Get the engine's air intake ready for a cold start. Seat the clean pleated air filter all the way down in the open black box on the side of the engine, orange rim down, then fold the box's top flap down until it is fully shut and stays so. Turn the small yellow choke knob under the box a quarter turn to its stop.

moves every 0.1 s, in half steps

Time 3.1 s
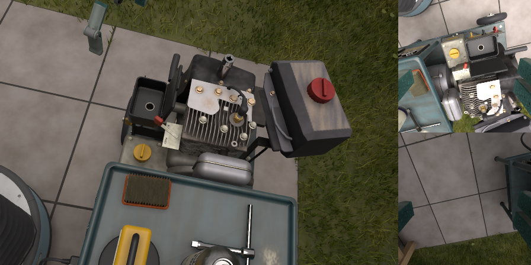C562 R461634187500600500537500593120e408596208 L491610350500600500537500593120e441568381

L500500500500500500491
L501502496500504500500
L504504489498508498500
L510510479495516495500
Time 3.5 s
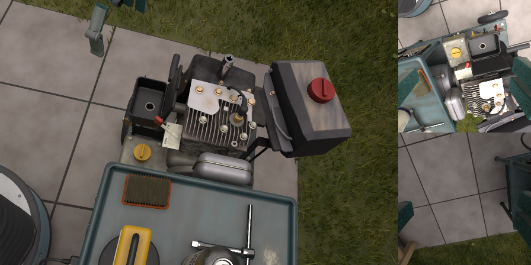C562 R461635187500600500537500593120e408596208 L491611349501600499541501591111e441569380

L516516472492526493500
L519518465490532494500
L520520461489534494500
L520522459488534492500
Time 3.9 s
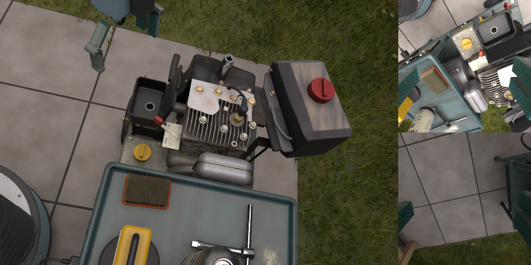C562 R461634187500600500537500593120e408596208 L495615341503600491562505578111e443576374

L521522456488534490500
L520520459488534492500
L520520459488536492500
L521522458490536492500
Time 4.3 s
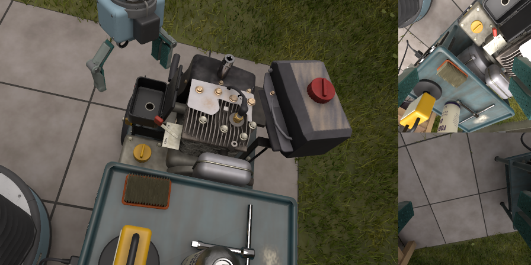C562 R461634187500600500537500593120e408596208 L499620332504598481580508559111e445582367

L521522458490534490500
L520520459488534490500
L520520459488534492500
L520520461490534492500
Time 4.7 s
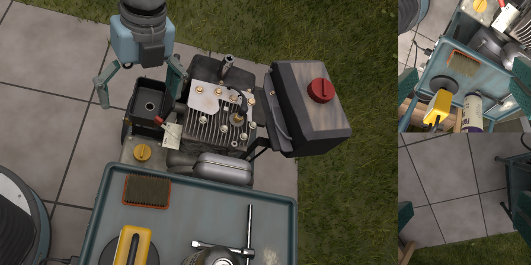C562 R461634187500600500537500593120e408596208 L504624323503596471593508535111e447587359

L522520460490534490500
L520520459488534490500
L520522459488534492500
L520520461490532492500
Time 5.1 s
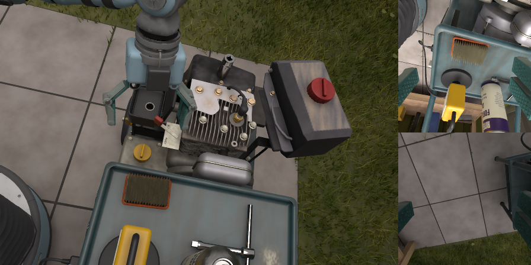C562 R461634187500600500537500593120e408596208 L507628316500593464599505513111e451590350

L518518463490532492500
L514516470492526492500
L510512479494518493500
L506506489497510497500
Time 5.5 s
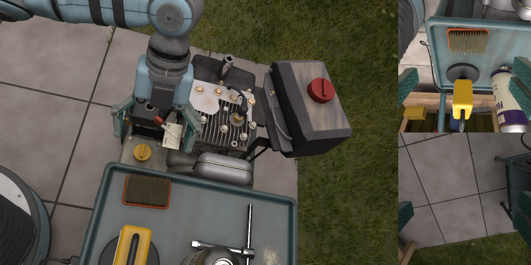C562 R461635187500600500537500593120e408596208 L510632309496591458600501493111e454590343

hold
hold
hold
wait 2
R500510500e500512500 L500510500e500510500
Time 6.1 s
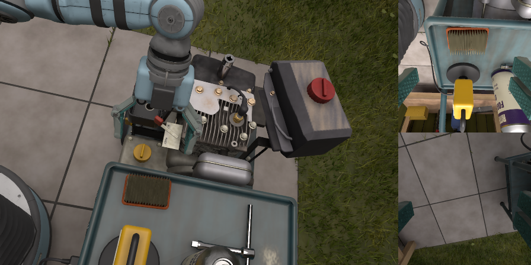C562 R461635187500600500537500593120e408596208 L511632308496591458600500491111e454590343

R500528500e500528500 L500526500e500528500
R498544500e498542500 L500542500e500542500
R500550500e498546500 L500552500e498546498
R500550500e498544500 L500552500e498544498
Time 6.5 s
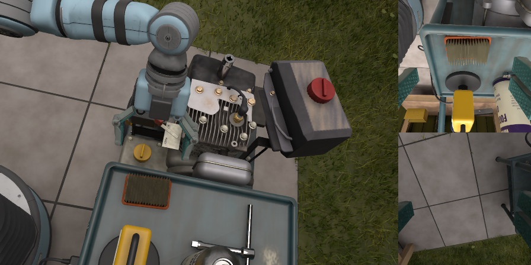C562 R461644187500600500537500593120e407603208 L511642309496591458600500491111e454597342

R500544500e498542500 L500544500e500542500
R500538500e500540500 L500536500e500540500
R500530500e502540500 L500528500e500540502
Re504524499 L500512500e501526504
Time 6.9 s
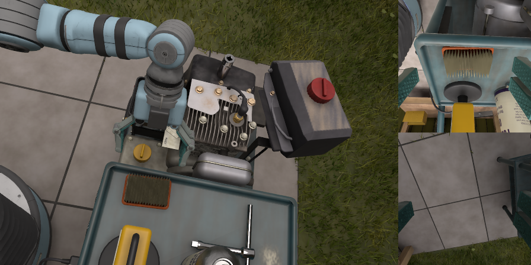C562 R461652187500600500537500593120e408612208 L511649308496591458600500491111e454606343

L500502500
hold
hold
hold
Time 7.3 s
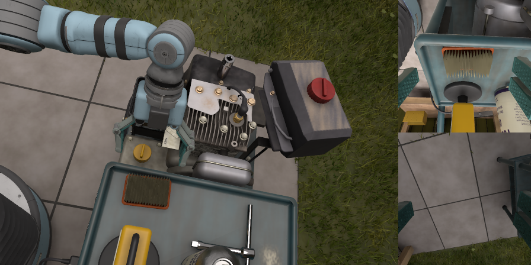C562 R461652187500600500537500593120e408613208 L511649309496591458600500491111e454607343

L501512487
L501526475
L502540463
L503550456
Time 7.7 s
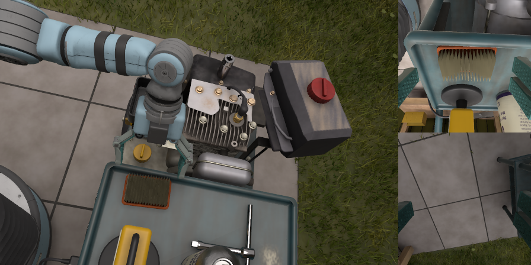C562 R461652187500600500537500593120e408613208 L511656303496591458600501491111e454608338

L502546463
L499536478
L498520492
L500508498
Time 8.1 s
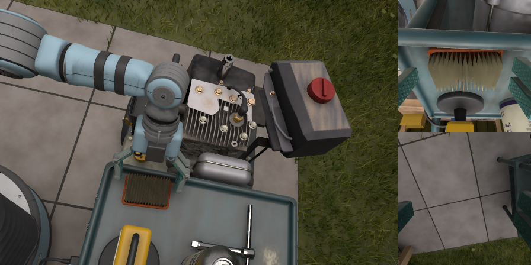C562 R461652187500600500537500593120e408613208 L511662299496591458600500491111e454610333

hold
hold
L498500500500500500476
hold
hold
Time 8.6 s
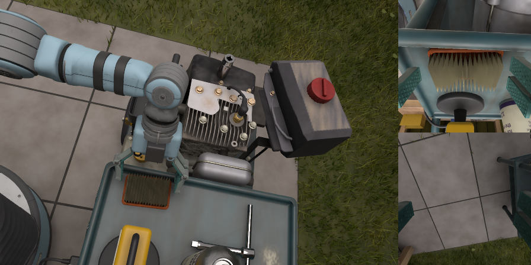C562 R461652187500600500537500593120e408613208 L511662299496591458600500491100e454610333

hold
hold
hold
L500484500
L500466500500498500500
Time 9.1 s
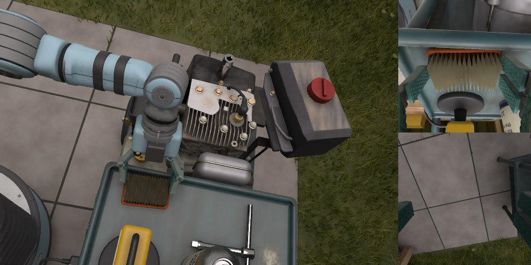C562 R461652187500600500537500593120e408613208 L511661299496591458600500491089e454610333

L498452509502492502500
L495448522505484503500
L491468535505476505500
L489490543506470507500
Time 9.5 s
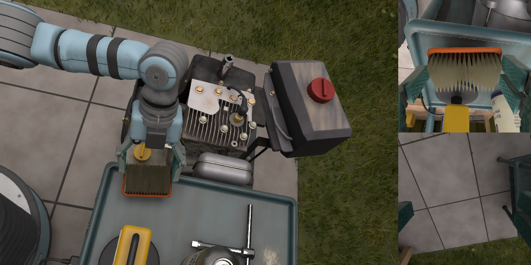C562 R461652187500600500537500593120e408613208 L510652303500592461600502503089e452610338

L488502546506468509500
L488504548508466508500
L488504546508466508500
L488502546510464508500
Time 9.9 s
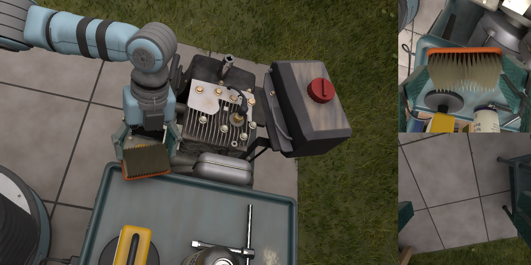C562 R461652187500600500537500593120e408613208 L507653313504594466596506527089e448611347

L488502546510466508500
L488504548508468508500
L486504548508466508500
L488502546508466507500
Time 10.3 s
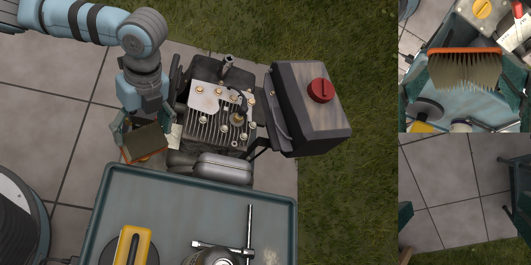C562 R461652187500600500537500593120e408613208 L505653323506596474585509551089e445610354

L488502546510466506500
L486504548510466508500
L488502546508466508500
L488504546508466508500
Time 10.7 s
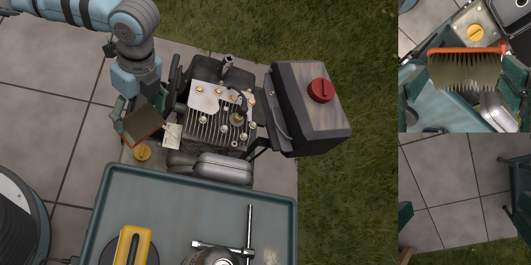C562 R461652187500600500537500593120e408613208 L503654333507598481569509572089e442607361

L490508547510466508500
L492512549510466506500
L497518552510466506500
L502526555510466508500
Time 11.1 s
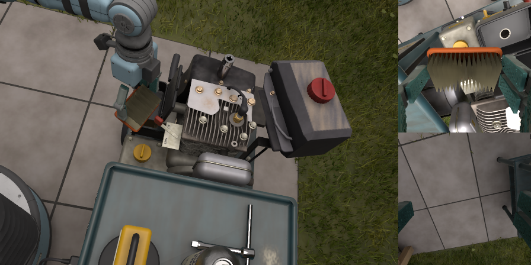C562 R461652187500600500537500593120e408613208 L501656343506599489548506588089e440605365

L510536555508466508500
L514542554510468506500
L516546556510468506500
L518542551509470504500
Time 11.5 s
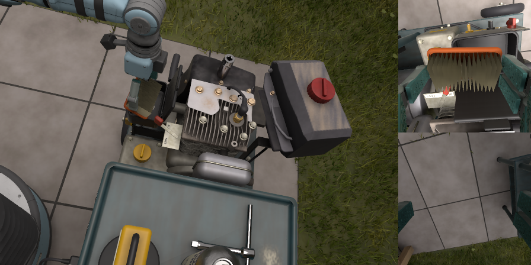C562 R461652187500600500537500593120e408613208 L504665355501600496525504597089e443605363

L515534540509478502500
L510522525506486501500
L505510511
hold
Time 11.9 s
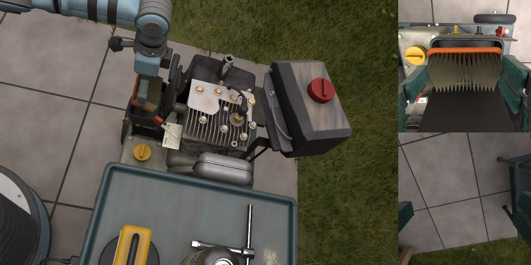C562 R461652187500600500537500593120e408613208 L506671361500600499512501599089e447605359

L500500500502500500500
hold
hold
L502512500500502500500
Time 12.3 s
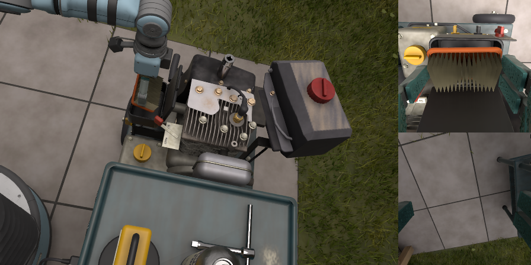C562 R461652187500600500537500593120e408613208 L506671361500600500512500599089e447605359

L504526501
L508540500500504498500
L508548500
L506546501502502500500
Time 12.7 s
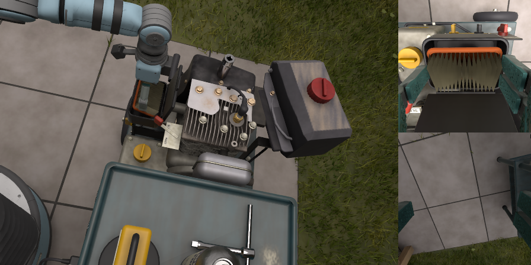C562 R461652187500600500537500593120e408613208 L507679361500600499515501599089e450605354

L504536501
L504528499
L506520499
L504510499
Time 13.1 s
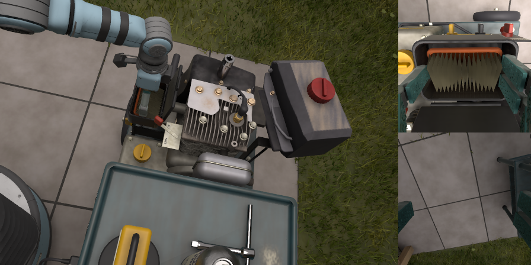C562 R461652187500600500537500593120e408613208 L508685361499600500515500599090e455604349

L502504500500500498509
hold
hold
hold
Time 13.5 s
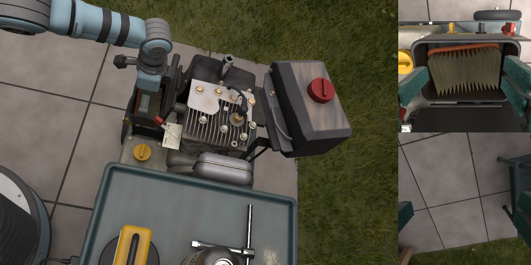C562 R461652187500600500537500593120e408613208 L508686361500600499515501599097e455604349

hold
hold
hold
L502488502502496500500
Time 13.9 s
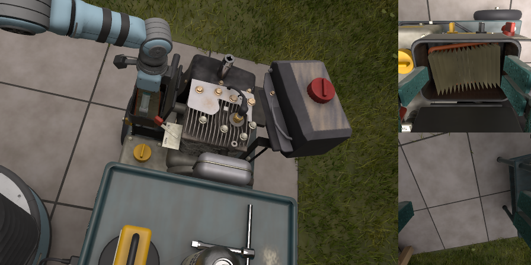C562 R461652187500600500537500593120e408613208 L508686361500600499515501599097e455604349

L504478501502492500500
L502484500500492500500
L502492500500492500500
L502498500
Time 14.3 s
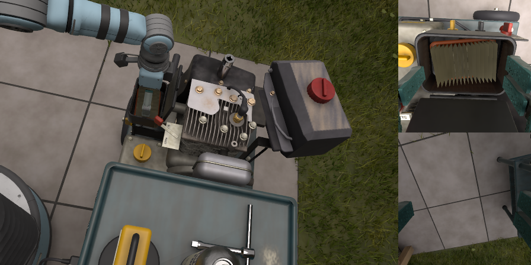C562 R461652187500600500537500593120e408613208 L509683361500600500509500600099e453604351

hold
hold
L500500498500500500471
hold
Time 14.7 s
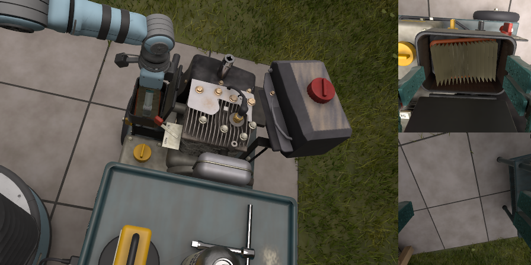C562 R461652187500600500537500593120e408613208 L509683361500600500508500600097e454604350

hold
hold
L500500500
L500504500
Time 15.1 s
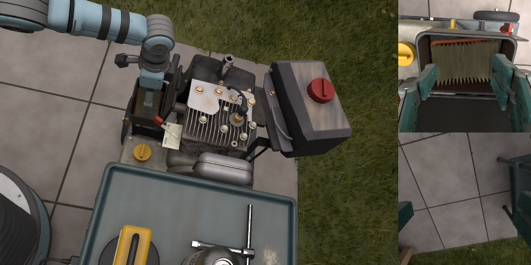C562 R461652187500600500537500593120e408613208 L509683361500600500508500600070e454604350

L500506500
L500508500
L500508500500502500500
L500508500500506500500
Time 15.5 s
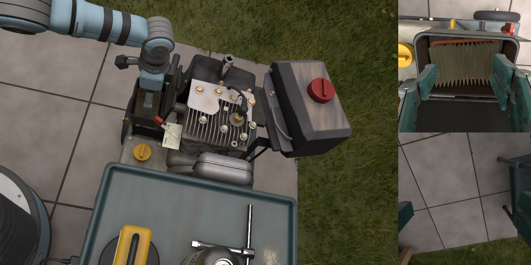C562 R461652187500600500537500593120e408613208 L509684361500600500509500600070e455603349

L500506500500510500500
L500504500500512500500
L500504500500510500500
L500504500500510500500
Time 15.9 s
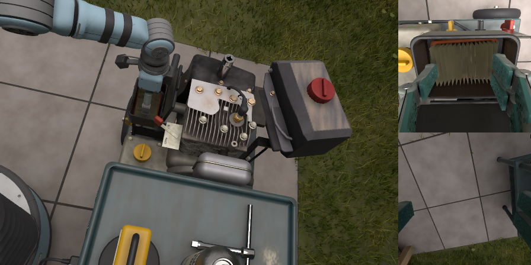C562 R461652187500600500537500593120e408613208 L509685361500600500516500599070e456602348

L500502500500510500500
hold
hold
L500502500500502500500
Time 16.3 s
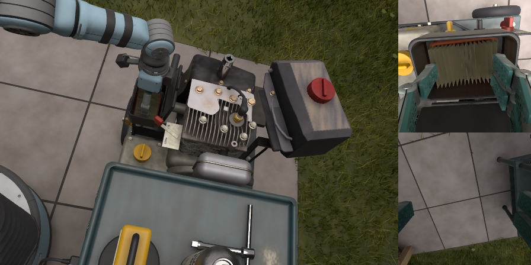C562 R461652187500600500537500593120e408613208 L509686361500600500521500598070e457602348

L500506500500506500500
L498506500500506500500
L500508500500506500500
L500510500
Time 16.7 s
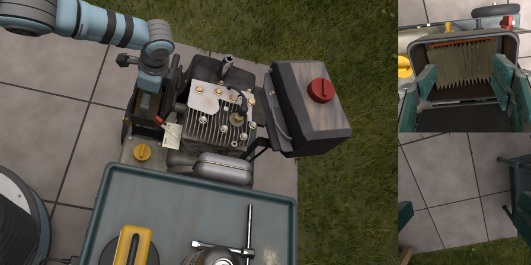C562 R461652186500600500537500593120e408613208 L509686361500600500524500597070e459600346

L500512500
L500512500500502500500
hold
hold
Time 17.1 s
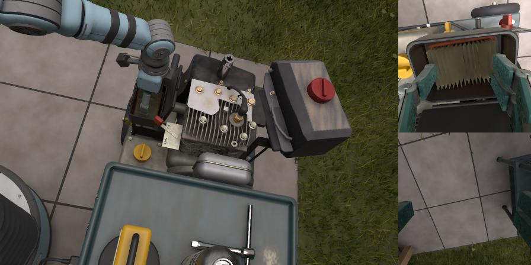C562 R460652186500600500537500593120e408613208 L509686361500600500525500597071e461598345

L500498500
L500478500500500498500
L503446497498498492500
L508422492497498486460
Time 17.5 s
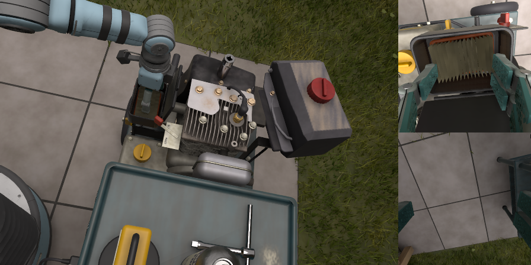C562 R461652187500600500537500593120e408613208 L510681361503600500524499597070e452605352

L513418485495496477460
L520422481491494469460
L524430480491494467465
R500500500 L528428479490492465500
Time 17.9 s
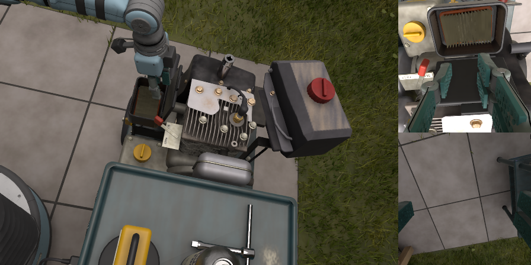C562 R461652187500600500537500593120e408613208 L514664358523597497520498598026e441605365

L542434478491492467500
L557442479491494469500
L568462483493496477500
L569482489495498485500
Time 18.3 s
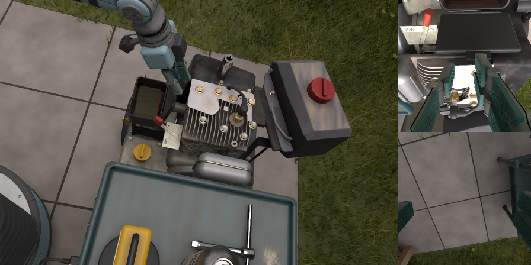C562 R461652187500600500537500593120e408613208 L525653354543590494515499599026e441603367

L548506493498498490500
L523524495
L494526499
L470520505
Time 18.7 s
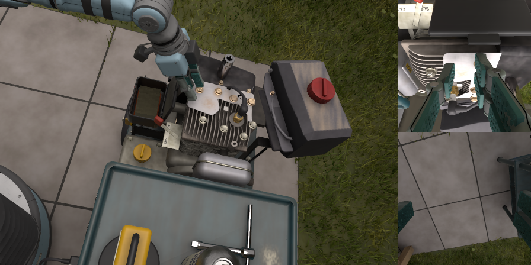C562 R461652187500600500537500593120e408613208 L531656353546588493515500599026e444604362

L453510508
L441504511
L429514512
L421524512
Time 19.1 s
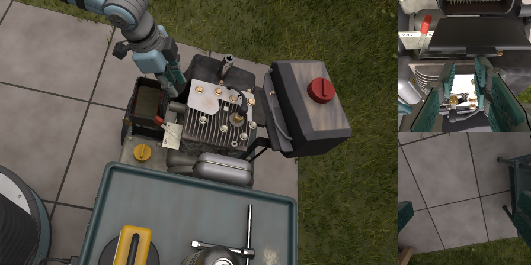C562 R461652187500600500537500593120e408613208 L519658355547588494514499599026e434603373

L422538509
L428552508498502502500
L442562507
L460564505
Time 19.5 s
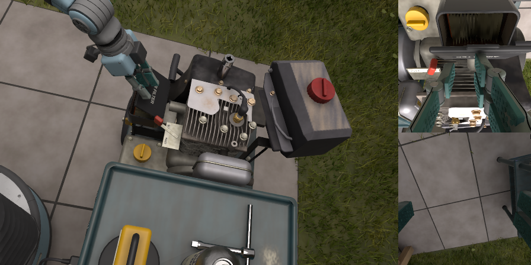C562 R461652187500600500537500593120e408613208 L505668357547588493515500599026e423601379

L474558504
L486544503
L494534501
L498524500
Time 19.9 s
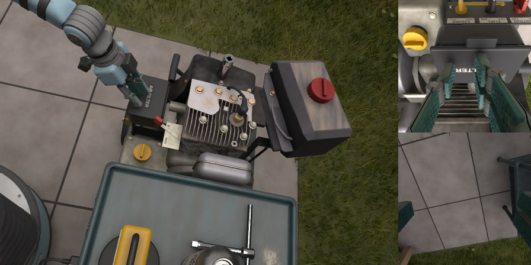C562 R461652187500600500537500593120e408613208 L501678358547588493515500599026e420606375

L498514498
hold
L498514500
hold
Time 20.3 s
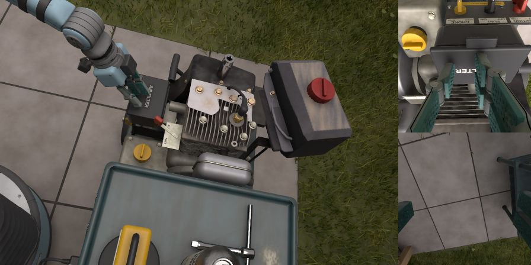C562 R460652186500600500537500593120e408613208 L501678357547588494515499599026e420607375

hold
L498518500
L498522500
L498524500
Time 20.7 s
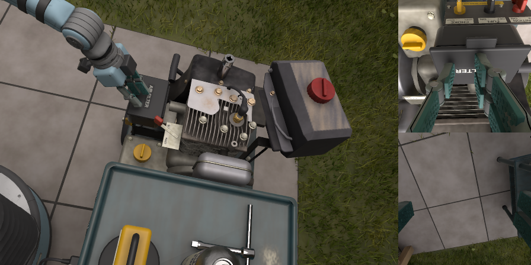C562 R460652186500600500537500593120e408613208 L501678357548588494516498599026e420607374

hold
hold
L496510501497500503500
L492496502496502501500
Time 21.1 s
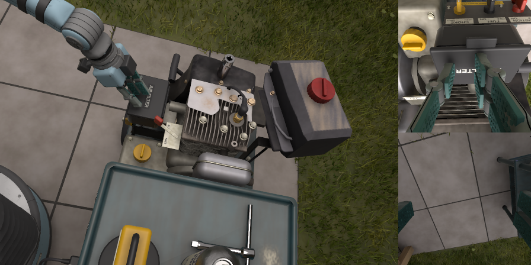C562 R460652186500600500537500593120e408613208 L501678357547588494516498599026e419607375

L490482502501512494500
L488470501503522487500
L485474499504524481500
L483486498499524476500
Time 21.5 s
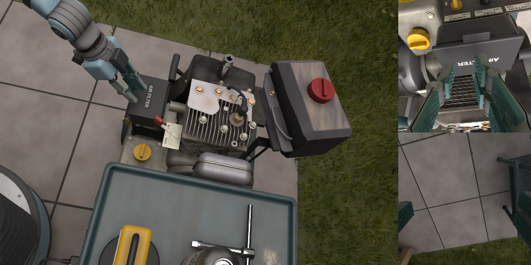C562 R461652187500600500537500593120e408613208 L498674358556582489529493595026e416601381

L479492498493522471500
L477494499491518469500
L477492499489514468500
L477492497484510467500
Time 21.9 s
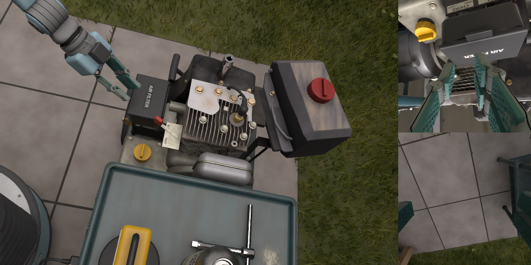C562 R461652187500600500537500593120e408613208 L494672358570567475540492592026e409597385

L477492497482504467500
L480492500482496467500
L482492502482490467500
L482494502483488469500
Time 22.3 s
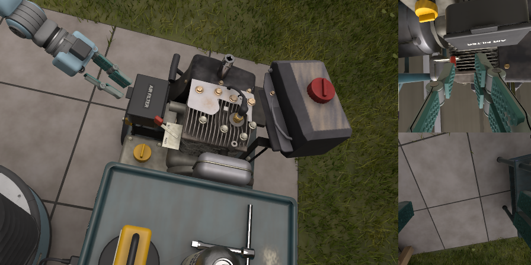C562 R461652187500600500537500593120e408613208 L489671358584545470535495593026e401601382

L484494500483488469500
L486494501485486469500
L484494502487484468500
L484494502489484468500
